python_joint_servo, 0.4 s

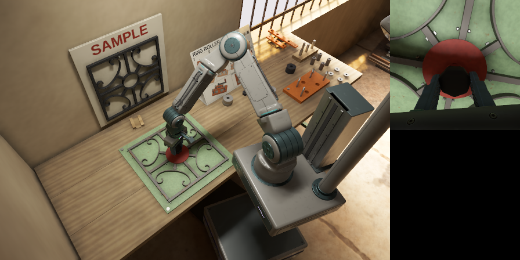R joints 86 56 54 121 -71 46 -109, 367 -287 63, -1 0 -100, 82 57 -1, 42. Torso joints 581. Base. Camera 545 420 1134, -22 -57 -79, -94 35 0
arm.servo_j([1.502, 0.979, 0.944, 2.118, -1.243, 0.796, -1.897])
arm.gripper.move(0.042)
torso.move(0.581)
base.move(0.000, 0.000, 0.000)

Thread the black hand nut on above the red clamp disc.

arm.servo_j([1.497, 0.984, 0.937, 2.117, -1.251, 0.791, -1.891])
arm.gripper.move(0.032)
